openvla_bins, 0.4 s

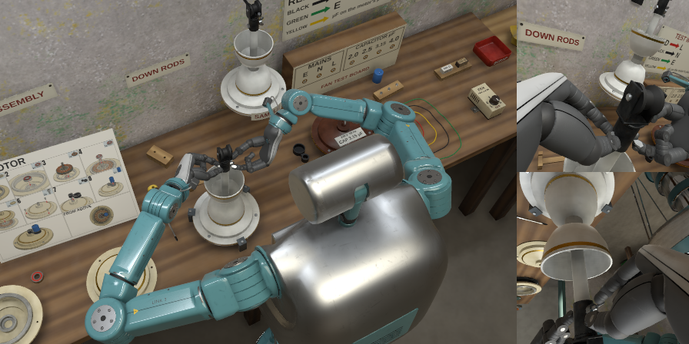R -58 -29 1555, -91 33 -26, 23 90 37, 5, tips 14 33 124, 15 62 126, 6 43 74. L -108 -13 1540, 79 -1 62, 39 78 -49, 0, tips 16 -37 123, 16 -56 125, 6 -45 63. Base. Camera 2452, 1 -53 -84

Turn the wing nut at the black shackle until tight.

128 128 128 88 143 116 9 129 127 128 128 128 128 128 128 128 128 128 128 128 128 128 0 128 128 128 128 128 128 128 128 128 128 128 128
